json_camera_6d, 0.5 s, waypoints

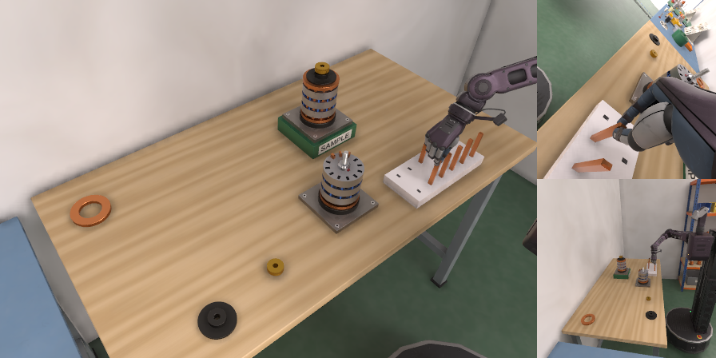R 431 -46 1125, 1 69 72, -80 44 -42, 0, tips 13 31 104, 14 44 105, 6 37 56, -8 33 50, -18 33 46. Base. Camera 891, 0 -69 -72
{"arm": {"position": [0.431, -0.046, 1.125], "rotation": [0.602, 0.572, -0.557, -0.798, 0.436, -0.415], "gripper": 0.000, "thumb": [0.013, 0.031, 0.104], "index": [0.014, 0.044, 0.105], "middle": [0.006, 0.037, 0.056], "ring": [-0.008, 0.033, 0.050], "little": [-0.018, 0.033, 0.046]}, "base": [0.000, 0.000, 0.000]}

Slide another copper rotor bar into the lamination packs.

{"arm": {"position": [0.427, -0.081, 1.088], "rotation": [0.581, 0.583, -0.568, -0.814, 0.420, -0.402], "gripper": 0.000, "thumb": [0.014, 0.044, 0.099], "index": [0.016, 0.030, 0.099], "middle": [0.006, 0.037, 0.054], "ring": [-0.008, 0.034, 0.048], "little": [-0.018, 0.034, 0.043]}, "base": [0.000, 0.000, 0.000]}
